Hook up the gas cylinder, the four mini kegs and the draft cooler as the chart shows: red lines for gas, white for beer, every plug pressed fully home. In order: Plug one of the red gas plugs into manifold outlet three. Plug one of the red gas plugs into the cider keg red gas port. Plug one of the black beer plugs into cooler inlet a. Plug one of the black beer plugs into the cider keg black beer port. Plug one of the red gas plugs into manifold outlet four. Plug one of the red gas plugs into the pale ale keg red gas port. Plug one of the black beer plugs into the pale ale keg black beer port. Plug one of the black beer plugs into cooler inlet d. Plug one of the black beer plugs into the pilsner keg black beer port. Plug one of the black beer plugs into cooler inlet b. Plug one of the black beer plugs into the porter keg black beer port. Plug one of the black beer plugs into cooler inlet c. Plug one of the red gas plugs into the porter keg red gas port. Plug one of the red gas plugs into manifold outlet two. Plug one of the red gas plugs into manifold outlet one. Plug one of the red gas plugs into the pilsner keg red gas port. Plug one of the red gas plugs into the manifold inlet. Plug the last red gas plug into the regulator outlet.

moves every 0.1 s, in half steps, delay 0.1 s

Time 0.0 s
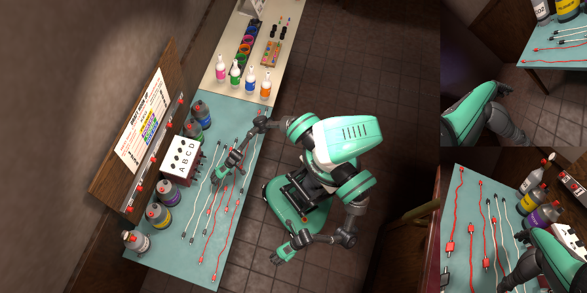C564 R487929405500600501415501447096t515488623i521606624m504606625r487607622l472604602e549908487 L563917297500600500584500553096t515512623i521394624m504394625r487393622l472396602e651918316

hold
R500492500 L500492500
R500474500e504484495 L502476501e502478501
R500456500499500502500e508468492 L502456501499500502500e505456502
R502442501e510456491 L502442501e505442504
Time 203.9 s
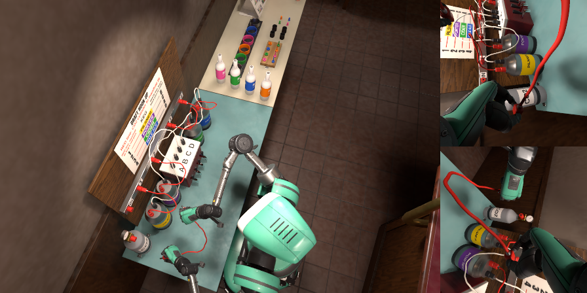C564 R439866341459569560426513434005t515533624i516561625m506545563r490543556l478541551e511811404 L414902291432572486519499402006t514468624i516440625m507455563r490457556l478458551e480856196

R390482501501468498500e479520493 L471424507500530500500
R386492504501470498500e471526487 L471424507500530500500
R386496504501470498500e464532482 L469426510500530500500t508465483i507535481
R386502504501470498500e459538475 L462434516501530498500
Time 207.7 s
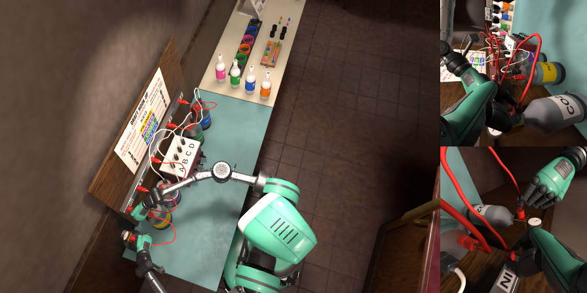C564 R375882345439572534468517407005t516532624i516561625m506545563r490543556l478541551e487841381 L384888308436573523466501406006t514468624i516440625m507455563r490457556l478458551e461857216

hold
hold
hold
hold
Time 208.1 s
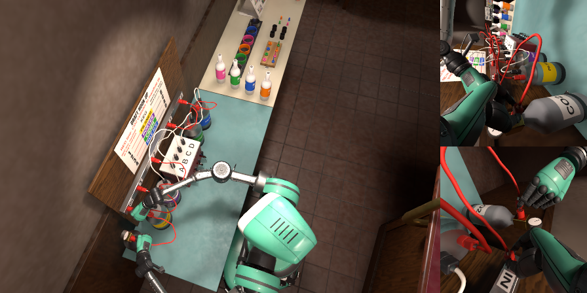C564 R375882345439572534468517407005t516532624i516561625m506545563r490543556l478541551e487841382 L384888308436573523466501406006t515468624i516440625m507455563r490457556l478458551e461857216

L484500506
R497500503 L474500510
L471500511
R491502505 L474500508
R481504509 L473502507
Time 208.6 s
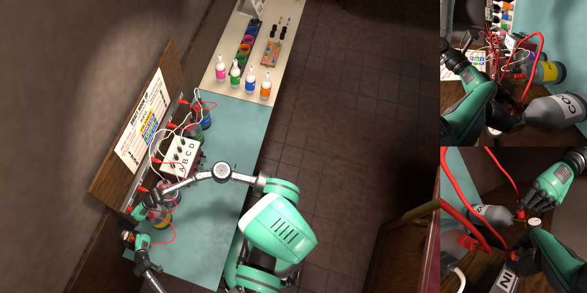C564 R375882345439571534468517407005t516532624i516561625m506545563r490543556l478541551e487842381 L382888309437574524466501406006t517468624i516440625m507455563r490457556l478458551e460857218

R471504516 L473502507t503465483e488494517
R469506517 L471502507
R470506517
R469506521 L471502507
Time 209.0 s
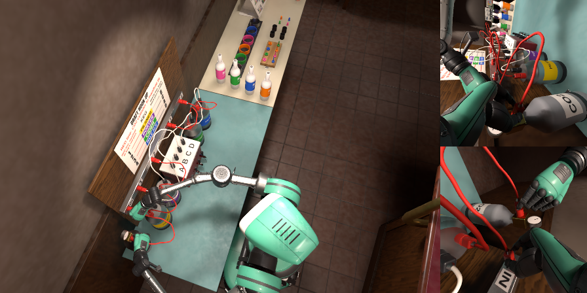C564 R374881345439572533468517407005t519532624i516560625m506545563r490543556l478541551e486843376 L381887309437574524465501406006t518468624i516440625m507455563r490457556l478458551e459857220

R468508523t500536482
hold
L472504509
hold
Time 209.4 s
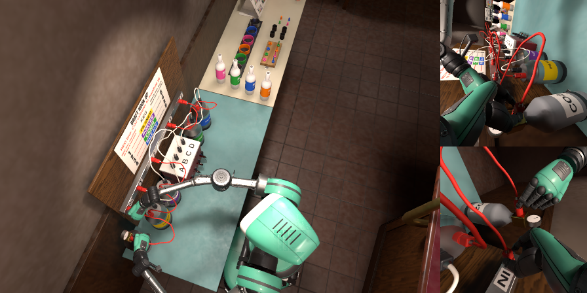C564 R372881345439572533469517406005t523532624i516559625m506545563r490543556l478541551e485844373 L381887309437574524465500406006t519468624i516440625m507455563r490457556l478458551e459857220

hold
R475510522502500501500 L471504507
R476512524502496501500 L469506506502500501500
R476512524500496500500 L470506504
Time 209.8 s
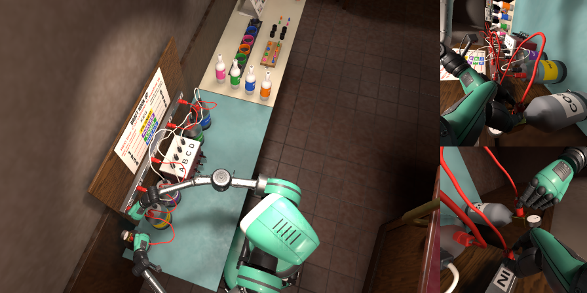C564 R372881345439572533470517406005t524532624i516560625m506545563r490543556l478541551e485844372 L380887309437574524465500406005t520468624i516440625m507455563r490457556l478458551e459857220

R476512524500498500500
hold
hold
hold
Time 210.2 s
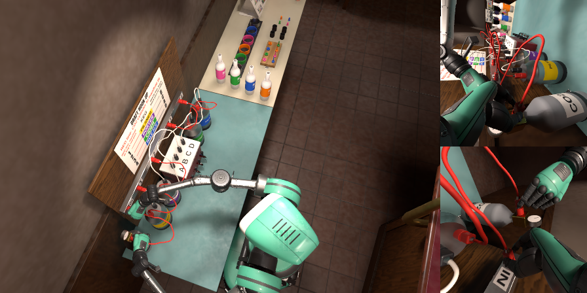C564 R372881346438572531473517405005t523533624i516560625m506545563r490543556l478541551e485844372 L380887309437574525464501407005t520468624i516440625m507455563r490457556l478458551e459857220

hold
hold
R491506509501506503500t498527489i505473488 L485504504t499473489i505528487
R500506500501510503500t499510497i502490497 L499502502499496502500t499490497i501510497
R502506501t501500500i500501500e505480528 L499502502t500501500i500499500
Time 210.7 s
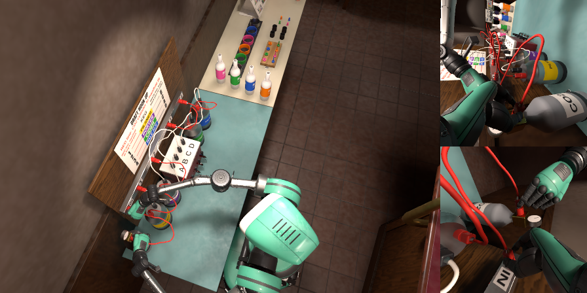C564 R372881346438572532472517406005t522533624i516560625m506545563r490543556l478541551e485844373 L380887309437574525465501407005t520468624i516440625m507455563r490457556l478458551e459857220

R501504503t501499500e504488511 L498502504t501501500
Rt501499500i500502500 Lt501501500i500498500
R500500500t501498500i500501500 L499500502t500501500i500498500
R501480498t499495500i500505500m500500502r500499501l500499501 L503482499t499504500i500494500m500500502r500501501l500501501
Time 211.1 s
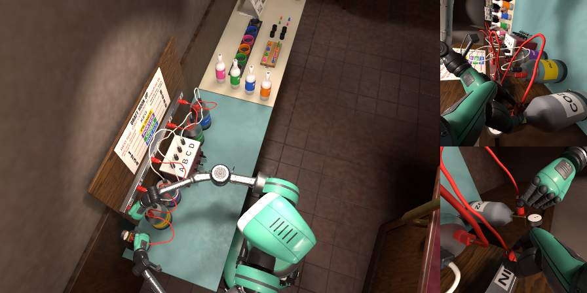C564 R372882346439571534469517407009t522530624i516563626m506545563r490543556l478541551e486842377 L380887309436573523466500406010t520471624i516438625m507455563r490457556l478458551e459857218

R507458490500502500500t496490500i500512500r500499502l500499504 L510464498500498500500t496510500i499489500m500499504r500501502
R527440479499510502500t494487500i499513500m500499507r500498506l500499503 L530444492502490501500t495513500i499487500m500501505r500502506l500501504
R553434469499518502500t494490500m500500506r500499504l501498504 L551438483500480500500t496509500m500500506r500501504l501502506
R582440464499524502500m500500506r500497504l501499505 L569440478500472500500i500495500m500501505r500503505
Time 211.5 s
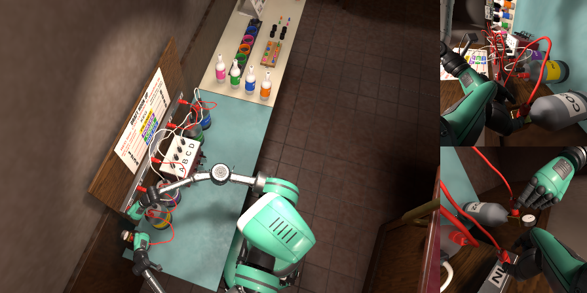C564 R374875344440571535466517407022t519522625i515573626m506545565r490542558l478540554e487838379 L382882309436573522468501405023t517479624i515428625m507454566r490458558l478459552e460854216

R600452463498530504500m500500505r500499505e541414547 L577452475499466502500i500498500m500501505r500502503l500500503
R610470470498534504500m500499504e545414537 L575468470500464500500m500501504r500501503l500500502
R613482478497536503500t499500500r500501503e544426528 L569480463500464500500
R614494490497536501500e540440522 L562492455500464500500r500500502l501501502
